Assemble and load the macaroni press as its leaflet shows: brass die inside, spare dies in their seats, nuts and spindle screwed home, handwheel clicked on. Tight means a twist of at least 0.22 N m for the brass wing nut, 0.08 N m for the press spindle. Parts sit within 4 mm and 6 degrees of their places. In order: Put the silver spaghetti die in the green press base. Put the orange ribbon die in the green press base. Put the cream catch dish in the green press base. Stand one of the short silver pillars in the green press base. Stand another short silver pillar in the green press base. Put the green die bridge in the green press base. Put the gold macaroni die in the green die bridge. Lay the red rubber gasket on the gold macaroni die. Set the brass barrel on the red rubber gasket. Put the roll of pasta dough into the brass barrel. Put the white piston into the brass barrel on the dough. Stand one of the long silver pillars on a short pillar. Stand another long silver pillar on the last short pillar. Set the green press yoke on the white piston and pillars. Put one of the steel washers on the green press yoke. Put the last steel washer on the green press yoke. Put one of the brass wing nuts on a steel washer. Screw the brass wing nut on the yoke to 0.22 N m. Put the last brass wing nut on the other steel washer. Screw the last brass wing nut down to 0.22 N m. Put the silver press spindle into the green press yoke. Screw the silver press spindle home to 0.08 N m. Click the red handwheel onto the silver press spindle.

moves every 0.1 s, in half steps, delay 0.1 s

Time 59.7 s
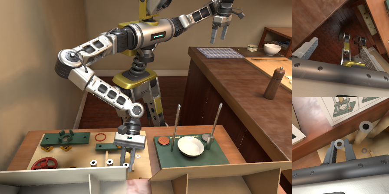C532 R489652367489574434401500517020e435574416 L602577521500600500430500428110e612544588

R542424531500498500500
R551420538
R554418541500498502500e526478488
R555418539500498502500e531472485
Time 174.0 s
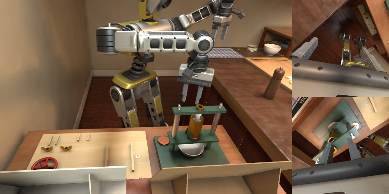C532 R544600401501600500407501537036e473550411 L602577521500600500430500428110e612544589

R453516475500534502500
R455524475500536502497
R457532477500536500500
R457538477500536500500
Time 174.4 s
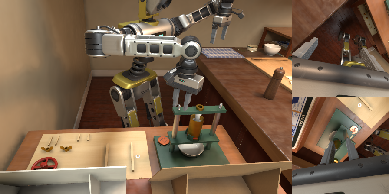C532 R534604396500600500421500561030e465552410 L602577521500600500430500428110e612544589

R455542479500536500500
R453544478500536500500e455514505
R447548478500536500500
R445550479500536500497
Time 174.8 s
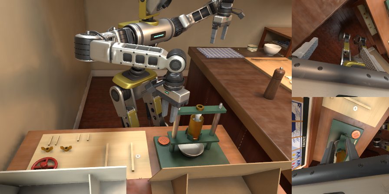C532 R524613391500600500440501580030e455556410 L602577521500600500430500428110e612544589

R440556481500536500500
R436562480500536500500
R433568477500534500500
R430572479500530500500
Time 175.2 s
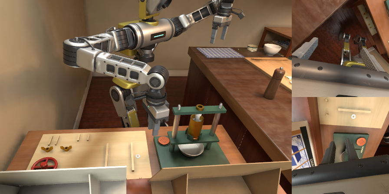C532 R510626387500600500465500594027e445562413 L602577521500600500430500428110e612544589

R432572481500528500500
R436572482500528500500
R438572482500532500500
R438570484500536500500
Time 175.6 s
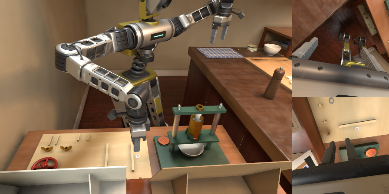C532 R496642383500600500486500599027e435568416 L602577521500600500430500428110e612544589

R438574484500536500500
R436578482500534500500
R436576482500534500500
R440572485500530500500
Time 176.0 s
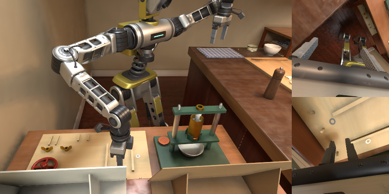C532 R482659379500600500514500599027e431572419 L602577521500600500430500428110e612544589

R453556489498522500500
R467540493498516500500
R483520495
hold
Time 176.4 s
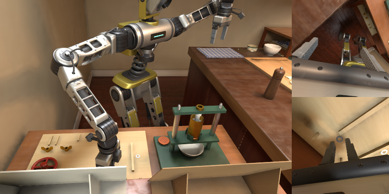C532 R472670377500600500529500596027e430574419 L602577521500600500430500428110e612544589

hold
hold
hold
R500514500
R500528500
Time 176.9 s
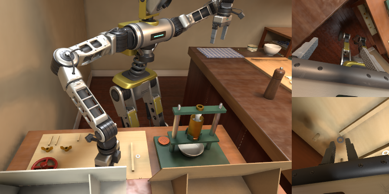C532 R472671376501600500529500596027e430574419 L602577521500600500430500428110e612544589

R500524502
R498514500
hold
hold
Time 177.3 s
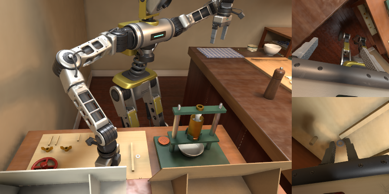C532 R472675377501600500529500596027e433575418 L602577521500600500430500428110e612544589

hold
R500504500500500500489
hold
hold
hold
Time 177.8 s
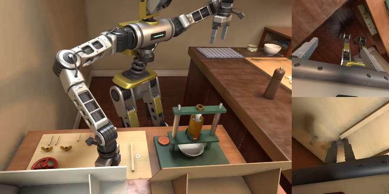C532 R472675376500600500529500596018e433575418 L602577521500600500430500429110e612544589

hold
hold
R500482502
R506460503500498500500
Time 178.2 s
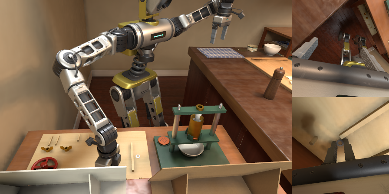C532 R472674377500600500529500596018e433575418 L602577521500600500430500428110e612544589

R527440506500486500500
R546428515500474500500
R558422519500468500500
R562422520500464500500
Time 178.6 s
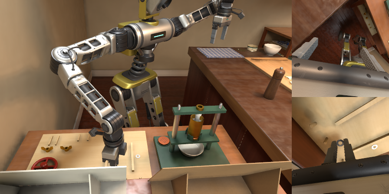C532 R479661379501600500516500599018e429573420 L602577521500600500430500428110e612544589

R562424520500462500500
R559428521500464500500
R555432521502466500500
R556432519502468500500e528480486
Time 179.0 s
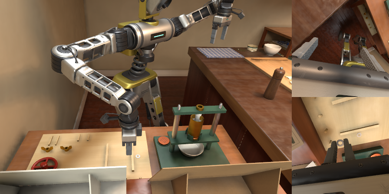C532 R492644383501600499488501599018e431571419 L602577521500600500430500428110e612544589

R562426520500470500500e533476483
R565422522500472500500e539472482
R569422523500470500500e546472481
R569424523500466500500
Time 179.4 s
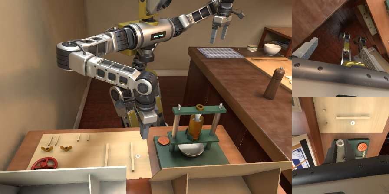C532 R506627388501600499466501594018e438566415 L602577521500600500430500428110e612544589

R569428523502464500500
R569434523502464500500
R569440523500464500500
R569448523500464500500
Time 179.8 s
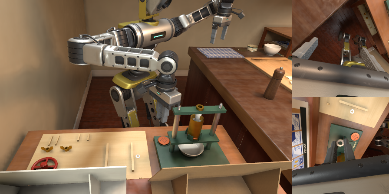C532 R521612393500600500442500581018e450560411 L602577521500600500430500429110e612544589

R569454523500464500500
R569460523500464500500
R569468523500464500500
R571476523500462500500
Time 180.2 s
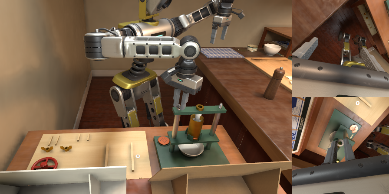C532 R537602398500600500421500562018e464554410 L602577521500600500430500428110e612544589

R579484526500464498500
R581490527500466498500e575486510
R571498523500466500500e569488513
R562502520498466500500
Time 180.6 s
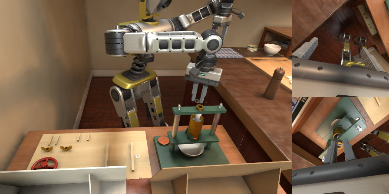C532 R554599403500600501408500538018e480551411 L602577520500600500430500429110e612544589

R558506519500466500500
R558506519500466498500
R560510519500464498500
R560512519498464500500
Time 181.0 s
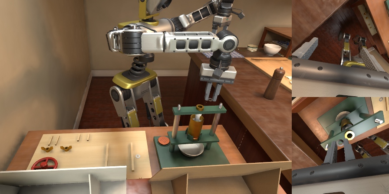C532 R567600408500600501401500513018e493551414 L602577521500600500430500428110e612544589

R558512519498466500500
R552514518500470500500
R531516511500482498500
R512518504
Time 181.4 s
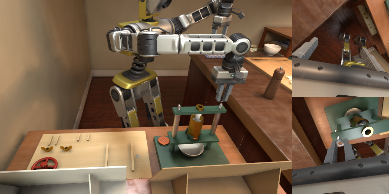C532 R578603412500600500401500488018e506553419 L602577521500600500430500428110e612544589

R500512498
hold
R500500500
hold
R500500500
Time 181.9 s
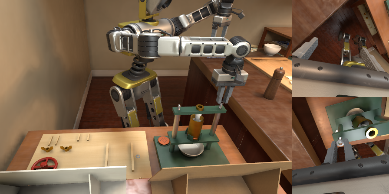C532 R579605412501600500401501488018e507555419 L602577521500600500430500429110e612544589

R500504500
R500506500
R500510500
R500514500
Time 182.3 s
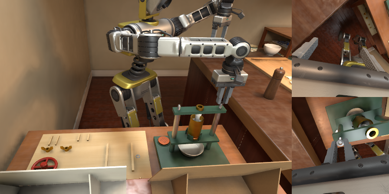C532 R579606412501600500401501488018e507555419 L602577521500600500430500428110e612544589

hold
hold
hold
R500510500
R500520500
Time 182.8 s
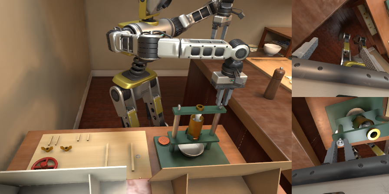C532 R579608412501600500401501488018e507556419 L602577521500600500430500428110e612544589

R500522500
R500514500
R500508500
hold
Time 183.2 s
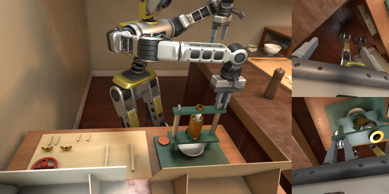C532 R579611412501600500401501488018e507558418 L602577521500600500430500428110e612544589

hold
hold
R500500500500500502509
hold
hold
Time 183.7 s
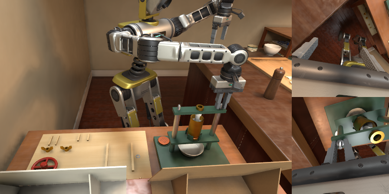C532 R579612412500600500401500488027e507558418 L602577521500600500430500428110e612544589

R500500500
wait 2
R500480500
R498460502
R485452506500510500500
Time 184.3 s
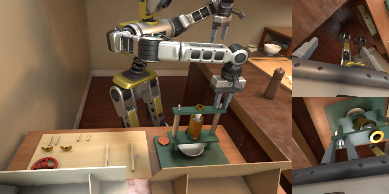C532 R579610412500600500401500488027e507557419 L602577520500600500430500428110e612544589

R466456511500520500500
R451468517500528500500
R440482519500534500500
R440494519500536500500e440484481
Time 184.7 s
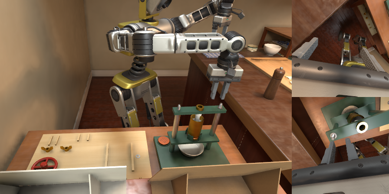C532 R572601414500600500400500501027e500552416 L602577521500600500430500429110e612544589

R438502519502536500500
R432510520502532500500
R424520521500530502500
R418536520500530502500
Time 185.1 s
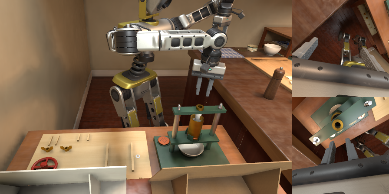C532 R558601418501600500404501527027e486550412 L602577521500600500430500428110e612544589

R416552517502530500500
R417562513502532500500
R415566511500532500500
R416566507500530500500
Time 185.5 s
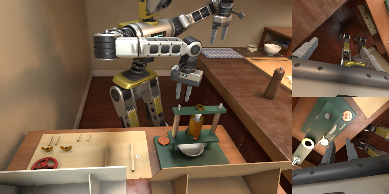C532 R540612422500600500413500549027e469555409 L602577521500600500430500428110e612544589

R417566503502530502500e422528506
R417564499502530502500
R420564496500528500500
R425570486500528500500
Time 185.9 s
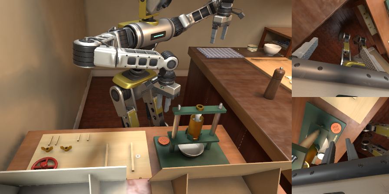C532 R522626423500600500427500568027e451562411 L602577520500600500430500429110e612544589

R433576477500528500500
R446578469500528500500
R459578463500528502500
R468580457500530502500
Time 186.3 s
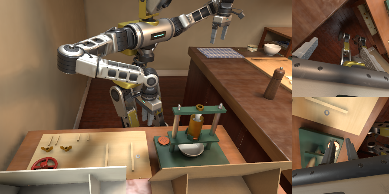C532 R507643419501600500443500582027e437569415 L602577521500600500430500428110e612544589

R475580452500534500500
R479580450498534500500
R486576449498532500500e522510489
R490560458500524500500
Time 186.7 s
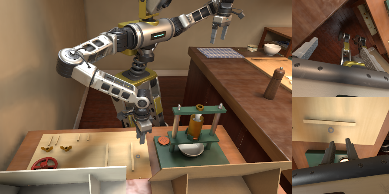C532 R501661409500600500465500594027e437573416 L602577521500600500430500428110e612544589

R495540469500516500500
R496522485498508500500
hold
hold
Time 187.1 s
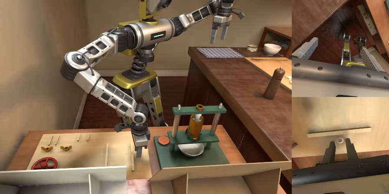C532 R499671402500600500478500597027e441575414 L602577520500600500430500428110e612544589

hold
R500514500
R500526500
R500524500
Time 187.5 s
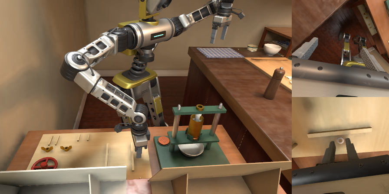C532 R499672402500600499478501597027e441575414 L602577521500600500430500428110e612544589

R500514500
hold
hold
R498504500502500500489
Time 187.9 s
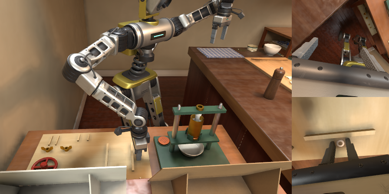C532 R499675402500600499478500597027e443576413 L602577521500600500430500428110e612544589

hold
R498504502500500500500
hold
R498504500500500500497
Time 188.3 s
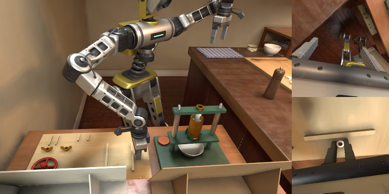C532 R499675402500600500478500597019e443577413 L602577521500600500430500428110e612544589

hold
hold
R500484500
R501462504500498500500
R506438525500488500500
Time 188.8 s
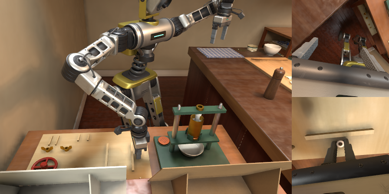C532 R500672402500600500477500597019e442576413 L602577520500600500430500428110e612544589

R511424548500478500500
R515416557500472500500
R517414559500468500500
R519414558502464500500
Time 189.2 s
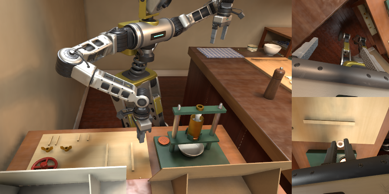C532 R502655412501600499461501592019e436573416 L602577521500600500430500428110e612544589

R520414552502464502500
R525410544502468502500e515474494
R530406539500470500500e526470490
R537406524500468500500e532466487
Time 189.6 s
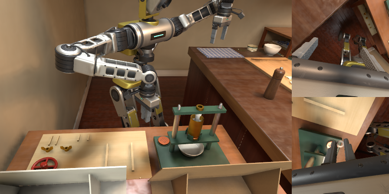C532 R507636423501600500439501579019e436569416 L602577521500600500430500428110e612544589

R541408508502466500500
R546414493502464500500
R545422485500462500500
R542432478500462500500
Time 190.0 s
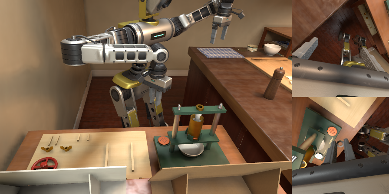C532 R516616424501600500420500560019e443561413 L602577521500600500430500428110e612544589

R540440474500464500500
R539452470500464500500
R540462466500462500500
R537476467500464500500e533480497
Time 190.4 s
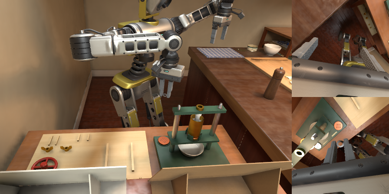C532 R525604418500600500406500535019e452556411 L602577521500600500430500428110e612544589

R533488469498466500500e533488497
R529496470498464500500e527496496
R526504474500462500500
R528508474500464500500
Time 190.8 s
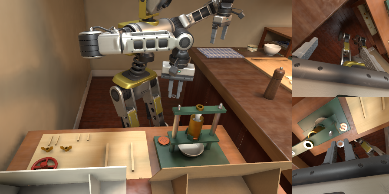C532 R532601411500600500400500508019e460553410 L602577521500600500430500429110e612544589

R528510476500466500500
R519514485500478498500
R507518493498492498500
R500512498498498500500
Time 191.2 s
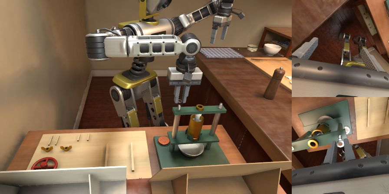C532 R537604407500600501401500488019e465554409 L602577521500600500430500428110e612544589

hold
R500500500
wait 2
R500504498
R500508498502498500500
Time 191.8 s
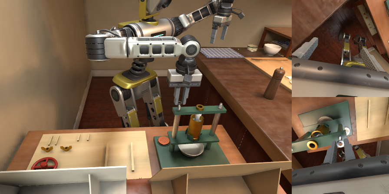C532 R537605406500600500401500488019e465555409 L602577521500600500430500428110e612544589

R500512498
R500514500
hold
hold
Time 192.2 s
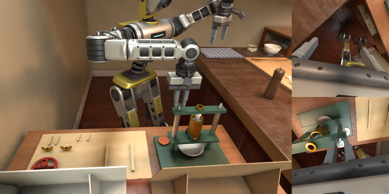C532 R537608406500600501401500487019e465556409 L602577521500600500430500428110e612544589

R500500500
hold
R500502500
R500510500
R500520502
R500520502
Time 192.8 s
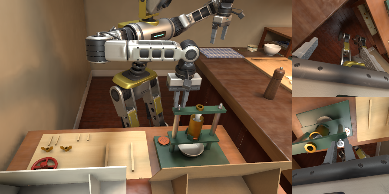C532 R537609406500600501401500487019e465557409 L602577521500600500430500428110e612544589

R500516500
hold
hold
R500500500
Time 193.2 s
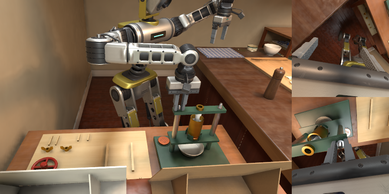C532 R537612406500600501401500487018e465558409 L602577521500600500430500428110e612544589

hold
R500500500500502500509
hold
R500500500500500500500
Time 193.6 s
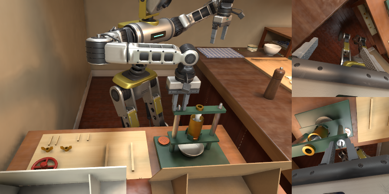C532 R537612406500600501401500487027e465558409 L602577521500600500430500428110e612544589

R500500500
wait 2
R500480500
R498460500500502500500
R492454501500508500500
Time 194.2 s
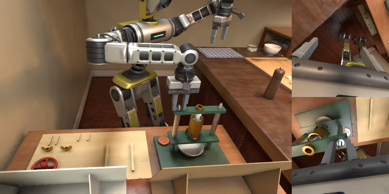C532 R537610406500600501401500487027e465557409 L602577520500600500430500428110e612544589

R482460501500516500500
R469474501500526500500
R461486502500532500500e465494507
R455494501500536500500e458498508
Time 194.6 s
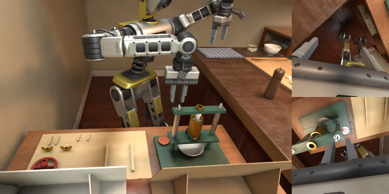C532 R533602407500600501400500499027e461555410 L602577521500600500430500428110e612544589

R454500499500536500500e452504509
R450506498500534500500
R441512499502532502500
R428524497500532502500
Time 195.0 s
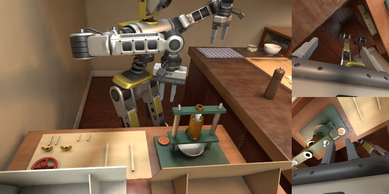C532 R523602407501600500403501526027e451556412 L602577521500600500430500429110e612544589

R414538495500534500500
R408550494500534500500
R408554496500532500500
R408554496500532500500
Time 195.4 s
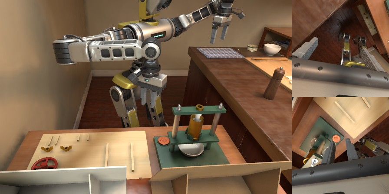C532 R505610406501600500413501550027e434564418 L602577521500600500430500429110e612544589

R407552498500530502500
R405550497502528502500
R405550499502528500500
R405548501500526500500e439536578
